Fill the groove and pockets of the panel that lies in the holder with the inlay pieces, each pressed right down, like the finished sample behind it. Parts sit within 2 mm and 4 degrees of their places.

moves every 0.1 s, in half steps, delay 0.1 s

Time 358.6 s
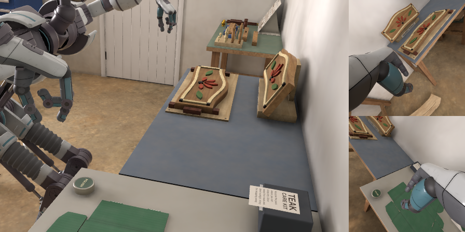C526 R437586414501600500598499521014t522534653i523582655m509554593e324599422 L493609738500600500422500562013t521466653i523419655m509446593e373601752

hold
hold
hold
hold
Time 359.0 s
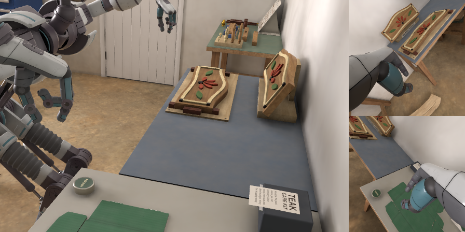C526 R437586414501600500598499521014t522534653i523582655m509554593e324599422 L493609738500600500422500562013t521466653i523419655m509446593e373601752

hold
hold
hold
hold
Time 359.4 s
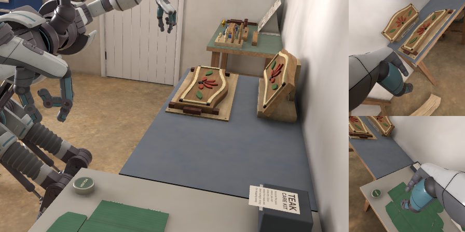C526 R437586414501600500598499521014t522534653i523582655m509554593e324599422 L493609738500600500422500562013t521466653i523419655m509446593e373601752

done
